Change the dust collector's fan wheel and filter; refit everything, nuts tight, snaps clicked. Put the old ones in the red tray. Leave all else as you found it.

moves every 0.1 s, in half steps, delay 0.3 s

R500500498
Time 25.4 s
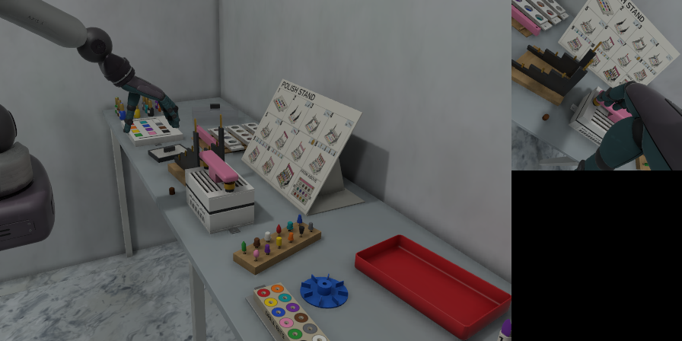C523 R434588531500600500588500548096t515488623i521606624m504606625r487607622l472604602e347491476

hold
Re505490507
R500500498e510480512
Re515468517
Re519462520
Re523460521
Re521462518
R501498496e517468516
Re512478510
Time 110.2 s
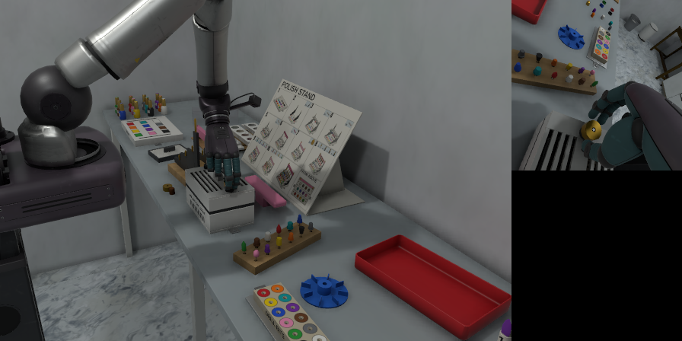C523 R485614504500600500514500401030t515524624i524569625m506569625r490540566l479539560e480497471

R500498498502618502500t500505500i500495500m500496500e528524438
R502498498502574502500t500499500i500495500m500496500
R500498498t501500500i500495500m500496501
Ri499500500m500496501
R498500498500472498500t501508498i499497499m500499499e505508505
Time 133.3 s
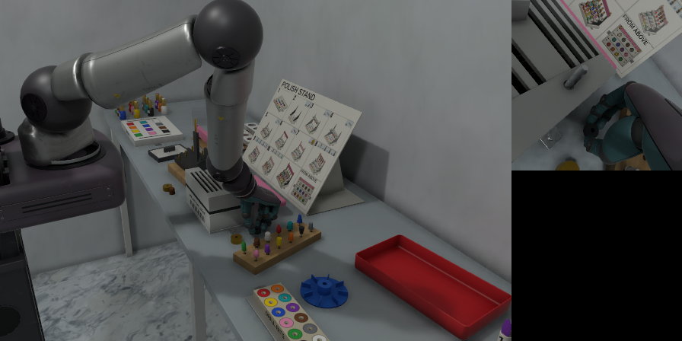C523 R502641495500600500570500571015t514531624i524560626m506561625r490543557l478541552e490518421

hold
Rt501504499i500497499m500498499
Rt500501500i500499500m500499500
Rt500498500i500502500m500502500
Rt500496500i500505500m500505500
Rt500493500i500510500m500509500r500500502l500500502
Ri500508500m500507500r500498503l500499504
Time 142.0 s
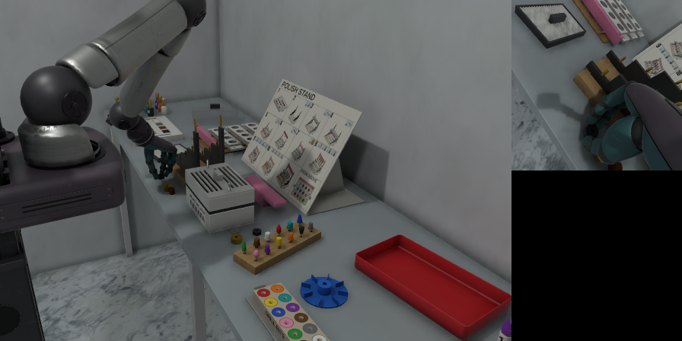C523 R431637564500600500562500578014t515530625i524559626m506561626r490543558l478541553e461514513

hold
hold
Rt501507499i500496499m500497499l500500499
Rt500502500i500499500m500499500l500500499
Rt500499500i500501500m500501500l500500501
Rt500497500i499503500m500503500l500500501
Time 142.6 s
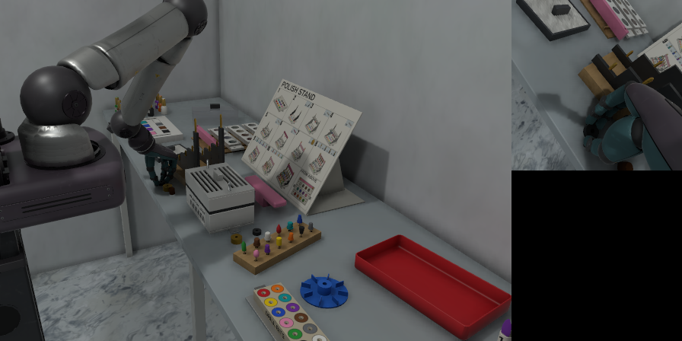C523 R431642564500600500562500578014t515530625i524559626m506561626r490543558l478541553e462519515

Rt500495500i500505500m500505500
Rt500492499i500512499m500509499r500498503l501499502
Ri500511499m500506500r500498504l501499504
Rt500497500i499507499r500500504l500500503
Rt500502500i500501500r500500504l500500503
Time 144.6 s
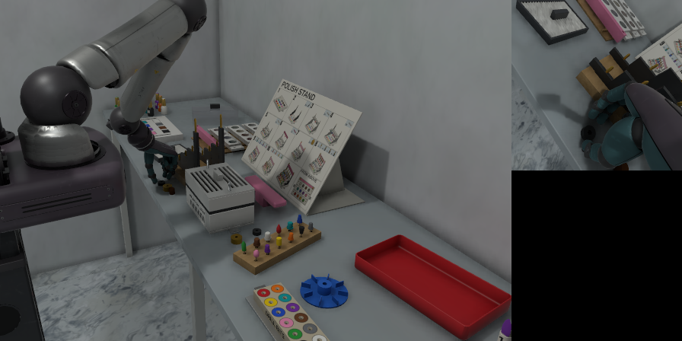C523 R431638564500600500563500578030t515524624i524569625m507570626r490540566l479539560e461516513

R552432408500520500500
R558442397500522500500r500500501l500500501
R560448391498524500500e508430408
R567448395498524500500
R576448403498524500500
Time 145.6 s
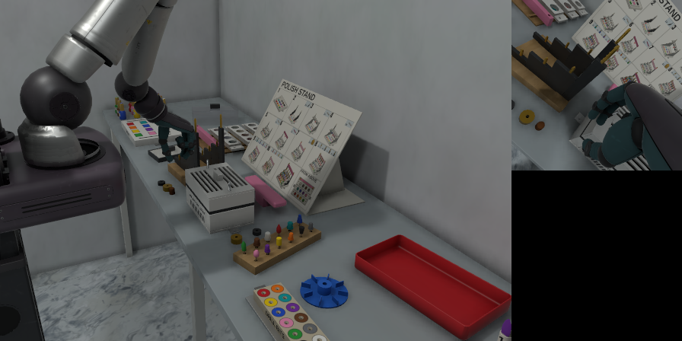C523 R451610535500600500580500561027t515526624i524568625m507568625r490540566l479539559e462484480

R591512452500520500500e525508464
R564542465500514500500e554534494
R536560480e568554515
R514560490e567556523
R503552496e554552525
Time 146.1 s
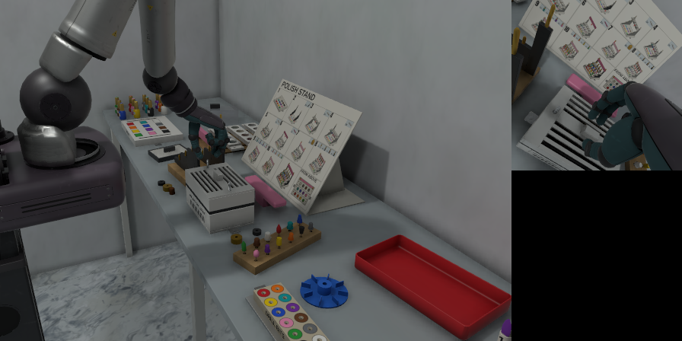C523 R473604523500600500589500546027t515526624i524568625m507568626r490540566l479539559e459476464

R498534498e535538519
Re519522510
R498506498
hold
hold
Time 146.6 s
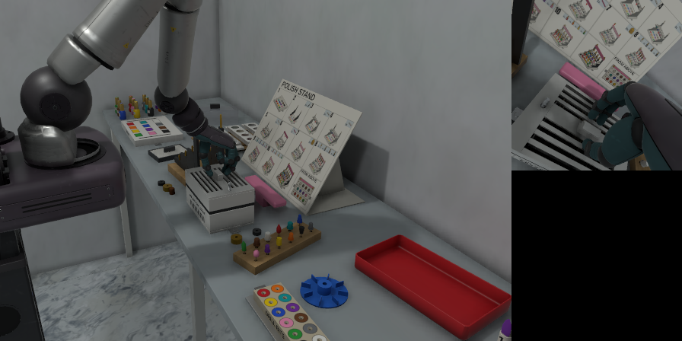C523 R477615521500600500590500543027t515526624i524568625m507568626r490540566l479539559e471486467

hold
Rt500505500i500495500m500494500
hold
Rt500505500i500495500m500494500
Rt500504500i500495500m500494500
Rt500504500i500495500m500494500
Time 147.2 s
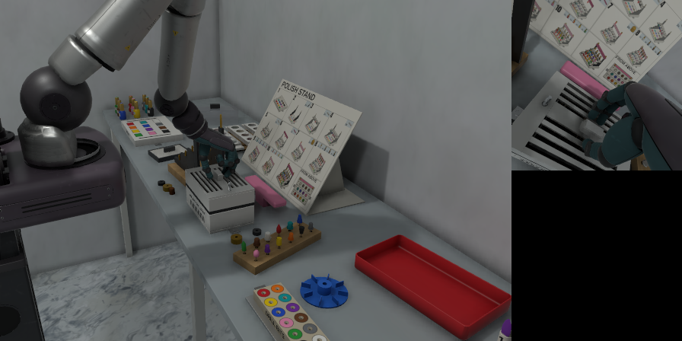C523 R477616521500600500590500543026t515526624i524567625m507567626r490540566l479539559e472487468

Rt500504500i500495500m500499500
Rt500505500i500495500
Rt500503499i499498499m500496498
Rt501510497i499495498m499492497r500500498l500500499
Rt502517493i498491496m499489495r500500497l500500497
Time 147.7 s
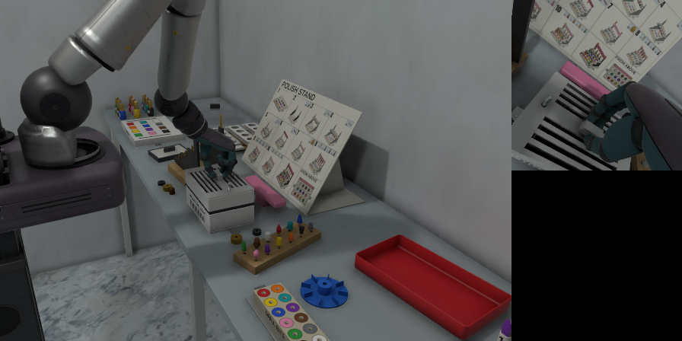C523 R477616521500600500590500543012t515532625i524560626m507559626r490540566l479539559e472487468

Rt502520492i498490496m499489495
Rr500500497
Rt502519493r500500497l501501498
Rl501501498
Rr500500497l501501498
Rl500500498
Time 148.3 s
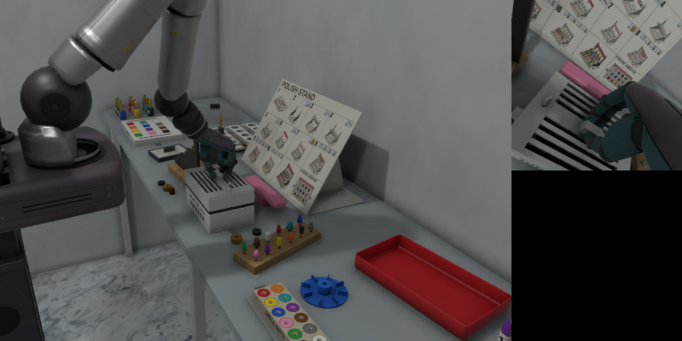C523 R477616521500600500590500543009t515535624i523558625m506558625r490540563l479539557e472487468

Rr500501497l500500498
R498488498
R498468498l500501498
R498444498
R498426498r499501499
R498414498
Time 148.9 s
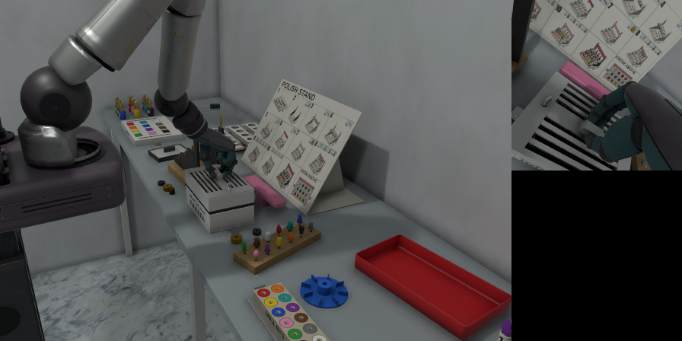C523 R477616521500600500590500543009t515534624i523558625m506558625r490541558l479540553e472487468

R498410498
R507410497r500501499l500501499e398438456
R518414493e403450455
R545428486
R578446474
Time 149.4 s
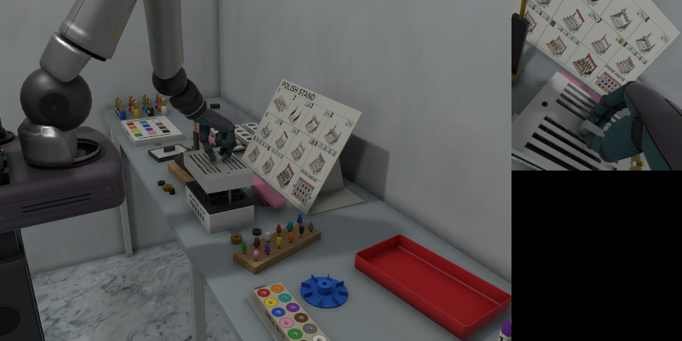C523 R477602521500600500590500543009t515534624i523558625m506558625r490542557l478541552e456474462

R608464468
R626476461500502500500
R634482461
R634484459
R636484459
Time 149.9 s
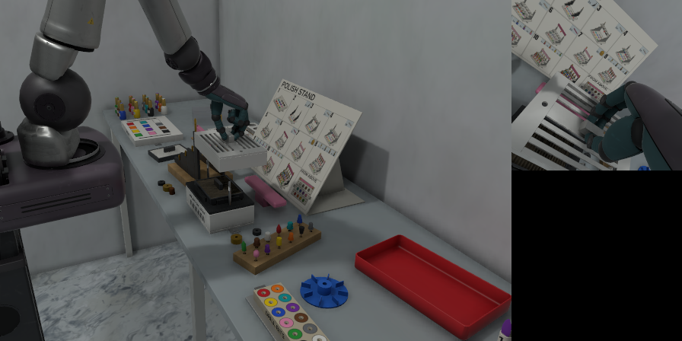C523 R488589518500600500590500543009t515534624i523558625m506558625r490542556l478542551e443467453

R634484459
R634484459
R634484459
R634484459
R634484459
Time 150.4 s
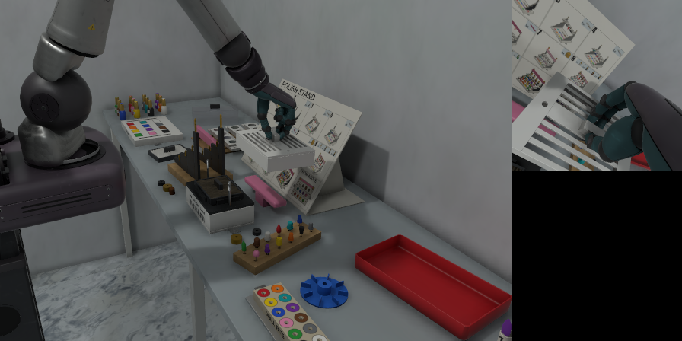C523 R515586510499600500591500542009t515534624i523558625m506558625r490542556l478542551e452471448

R632488458
R632494460
R613524465
R585566473
R550602485
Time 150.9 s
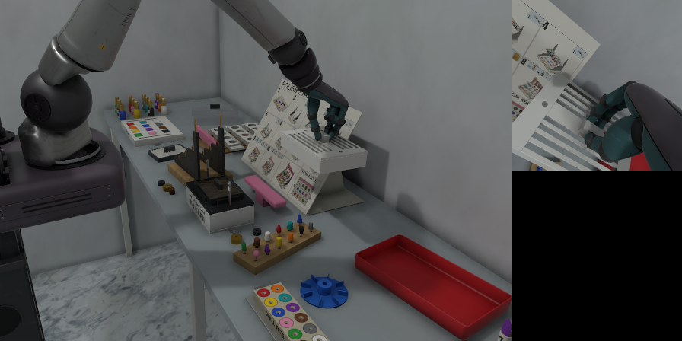C523 R543583503499600500591501542009t515534624i523558625m506558625r490542556l478542551e468482435

R526620493t501519493m499490496r500501500e553554533
R511622498e544546545
R502618498e538540554
R498616500e535540562
R498614500e533538573
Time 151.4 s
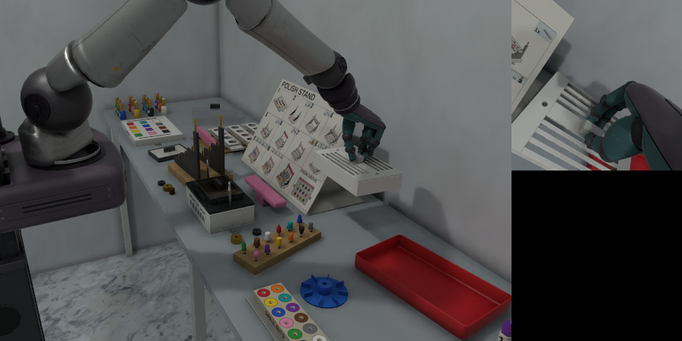C523 R560596497499600500591501542009t515534624i523558625m506558625r490542556l478542551e481497432

R498604500
R498588500e522532576
R498566500e519532548
R496550499e517534516
R498532500
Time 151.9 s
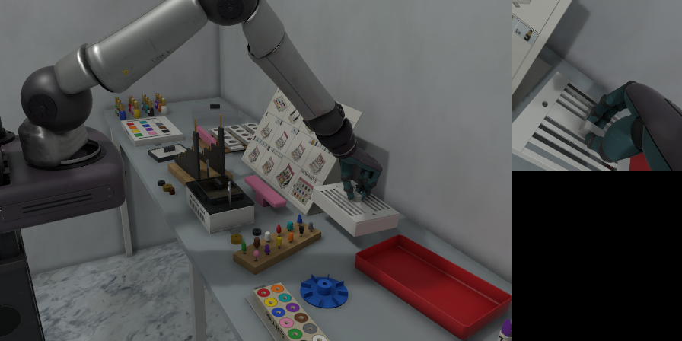C523 R561621497500600500591500542009t515534624i523558625m506558626r490543556l478542551e489505444

hold
hold
hold
hold
hold
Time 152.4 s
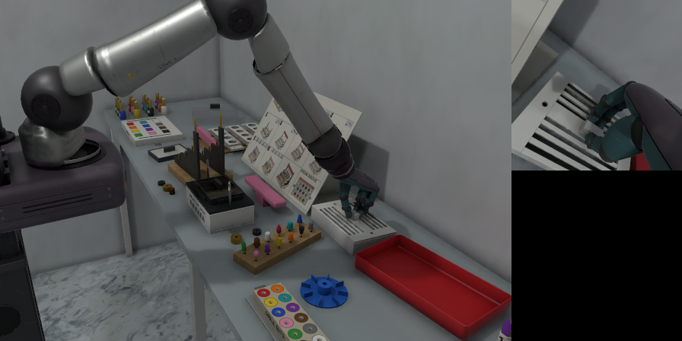C523 R561631497500600500591500542009t515534624i523558625m506558626r490543556l478542551e492511449

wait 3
R494500501
hold
hold
R498498498
R498498498
hold
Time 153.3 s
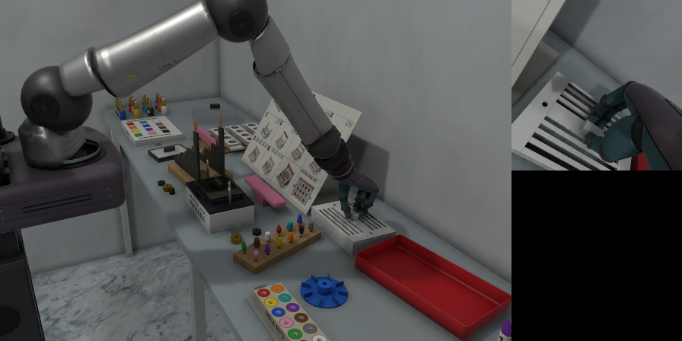C523 R560632498500600500590500543009t515534624i523558625m506558626r490543556l478542551e492512448

Rt500514496i499493498m500492497
Rt500505499i500498499m500497499
Rt500499500i500501500m500501500
Rt500497500i500503500m500503500
Rt500496500i500505500m500505500
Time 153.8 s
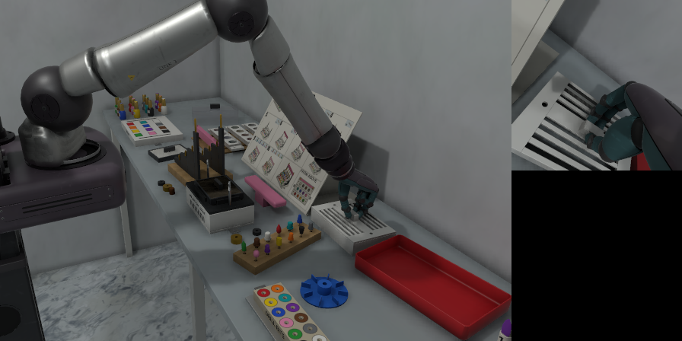C523 R561632498500600500591500542009t515534624i523558625m506558626r490543556l478542551e492512448

Rt500492499i500509500m500511499r500498503l500498503
Rt500494499i500507500m500508499r500497504l501497505
Rt500496500m500505500r500499505l500499503
Rr500499503l501499505
hold
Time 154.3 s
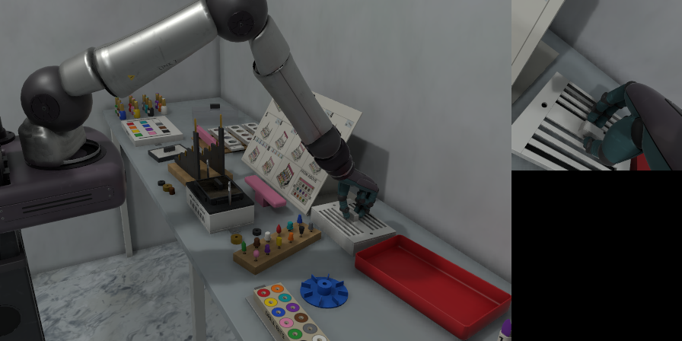C523 R560632497500600500591500542023t515527624i523566625m506566625r490542557l478541552e492512448

Rr500500502l501499504
Rr500500502l500500502
Rr500500502
Rr500500502l500500501
Rr500500502
Rr500500502
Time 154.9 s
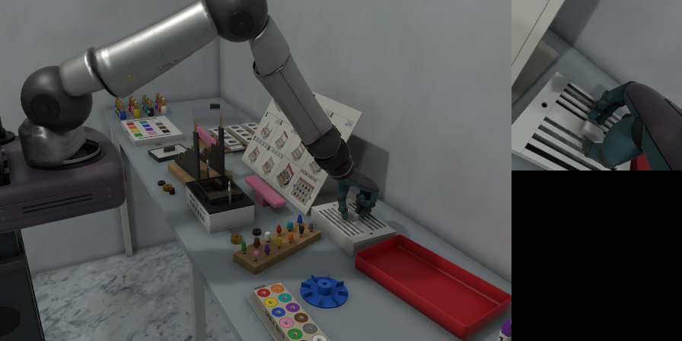C523 R560632497500600500591500542028t514525624i523568625m506569626r490540563l479539559e492512448

hold
R496488499
R496464499e484468519
R483440503t501503499m500498499e473450511
R457424512t501509498i500497499m500495498r500500499l500500499e464436497
R423432520t501503499i500499500m500498499r499500500l501500500e461436478
R393450528t501508498i500496499m500496499r500500498l501500498e464446467
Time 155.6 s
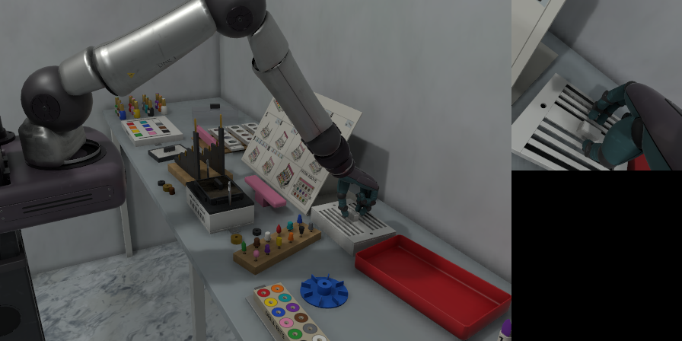C523 R560629497500600500591500542028t514525624i523568625m506569626r490540566l478539560e491510449

R373468535t501513496i499493498m500494498r500500497l501500497
R365478537t501515496i499492498m500493498
R360480538t500496502i500502501m500501501r500500502l500500501
R360480538t499487504i501506502m500506502r500500502
R360480538r500500502e482476499
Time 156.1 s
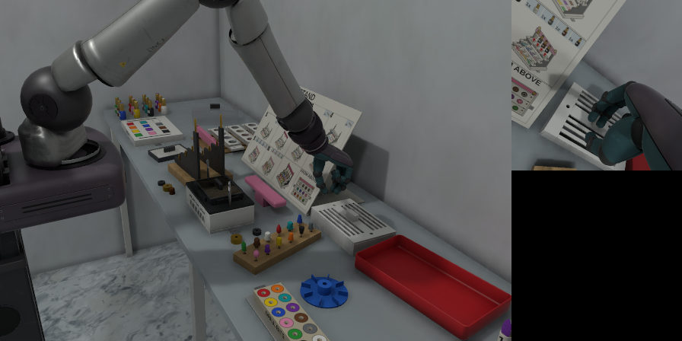C523 R543618502500600500591500542009t516538621i523562623m506562623r490540563l479539557e484498445

R361482536r500500502l500500501e484478507
R361482536m500501501l500500501e485480515
R361482536r500500501e485480528
R362482539e485482538
R363480537e485482548
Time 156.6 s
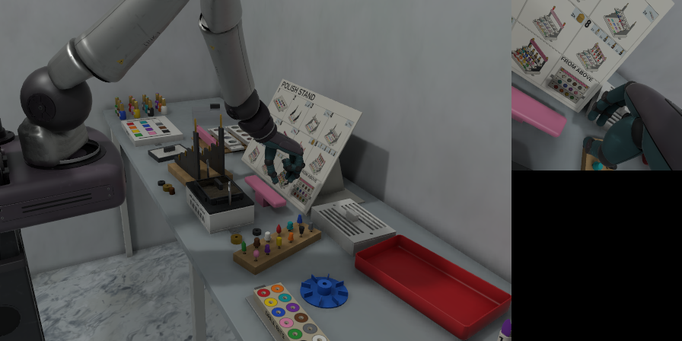C523 R515614510500600500591500542023t515528624i524566625m506566625r490540566l479539559e480493442

R367490536e493492556
R374504533e508510567
R401528526e526534566
R438550517e542556559
R473562505e545564543
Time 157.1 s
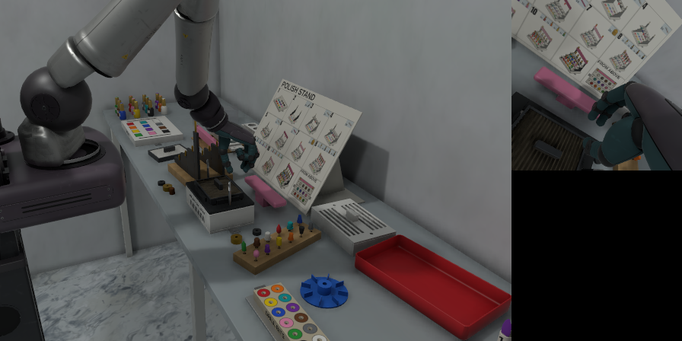C523 R487611518500600500591500542024t515528624i524566625m506566626r490540566l479539560e477490450

R492556500e539560530
R496540497
hold
R498508498
hold
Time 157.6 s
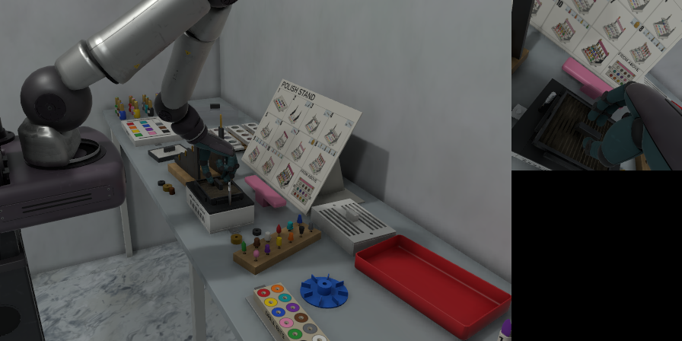C523 R477620521500600500591500542024t515528624i524566625m506566626r490540566l479539560e484499461

hold
hold
hold
hold
R503498496
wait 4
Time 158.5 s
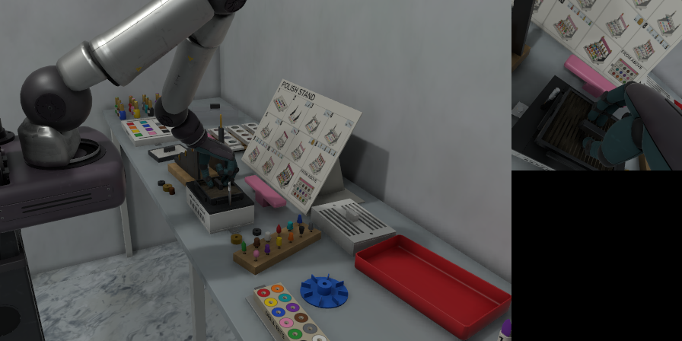C523 R477622521500600500591500543024t515528624i524566625m506566626r490540566l479539560e486502462

Rt500504500i500496500m500495499
Rm500495499
Rt500504500i500496500m500495500
Rt500503500i500496500m500496500
Rt500503500i500496500m500496500
Rt500503500i500496500m500495500
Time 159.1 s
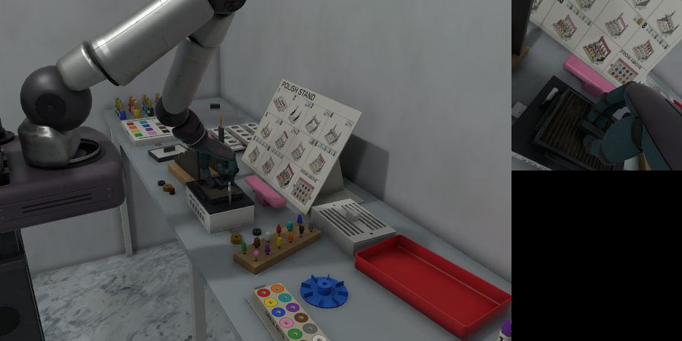C523 R477622521500600500591500542017t515531624i524563625m506562625r490540566l479539560e486502461

Rt500503500i500496500m500496500
Rt500504500i500496500m500495500
Rt500499500i500496500m500501500
Rt500501500i500499500m500499500
Rt500508498i499497499m500496498r500500499l500500499
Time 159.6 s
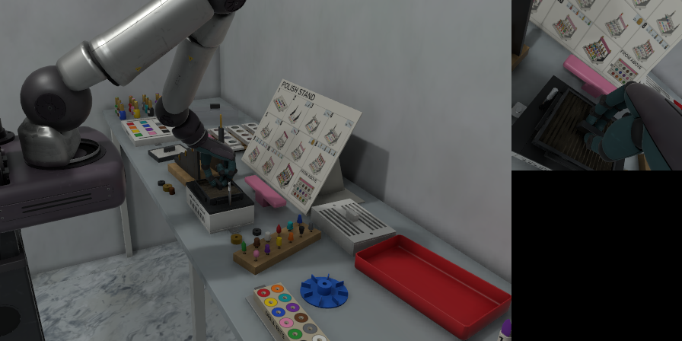C523 R477622521500600500591500542008t515534624i524558625m506557626r490540566l479539560e486502461

Rt501515495i499495498m500493497r500500497l501500497
Rt502518494i498493497m499492496
Rm499492496r500500497
Ri498492497m499491496r500500497l501500497
Rr500500497
